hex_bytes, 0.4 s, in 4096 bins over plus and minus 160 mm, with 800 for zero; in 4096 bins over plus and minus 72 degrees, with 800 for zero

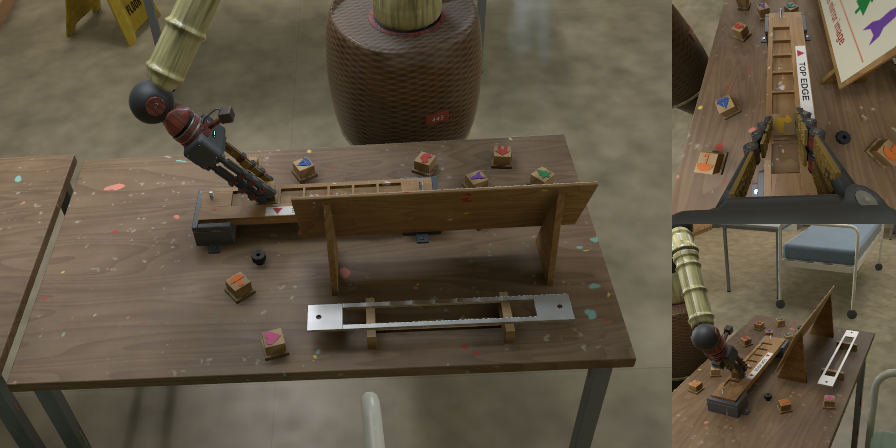R -223 1064 1217, 63 78 0, 0 0 -100, 35. Base. Camera 1160, -5 70 72, 100 7 0

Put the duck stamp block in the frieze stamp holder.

7FA80C803800800800A33800800800
